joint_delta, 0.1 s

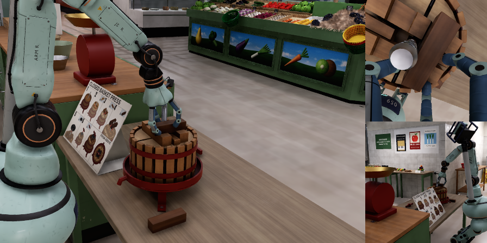R joints -1 -9 131 2 33 84, 352 14 261, 25 3 -97, 10 -100 -1, 59, tips 0 -38 146, 32 19 147, -32 19 147. Torso joints 211. Base. Camera -83 -974 701, 42 83 -37, 90 -44 4

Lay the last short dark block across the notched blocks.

R500498498500504500501t500500500i500500500m500500500 B500500500
